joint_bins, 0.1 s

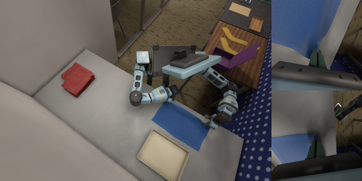R joints 129 16 -88 123 -88 89 51, 358 -6 839, 5 3 -100, -83 55 -2, 4. L joints 118 50 -74 91 85 -96 -85, 586 308 845, 8 -5 -100, -82 57 -9, 3. Torso joints 283. Base. Camera 749 -358 1907, -42 5 -90, 3 100 4

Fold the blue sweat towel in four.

128 128 128 128 128 128 128 9 128 127 128 127 128 127 128 9 128 128 128 128
